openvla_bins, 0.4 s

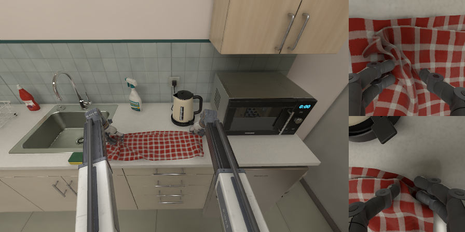R 146 116 1024, -16 49 86, 99 13 11, 21, tips 0 -19 145, 12 18 147, -12 21 146. L -355 159 971, 26 66 70, 96 -21 -15, 34, tips 0 27 146, 12 -25 147, -12 -24 146. Camera 763, 0 -77 -63

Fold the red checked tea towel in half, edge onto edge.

136 127 130 128 128 128 43 128 128 128 128 128 128 128 128 128 117 127 130 128 128 128 73 128 128 128 128 128 128 128 128 128
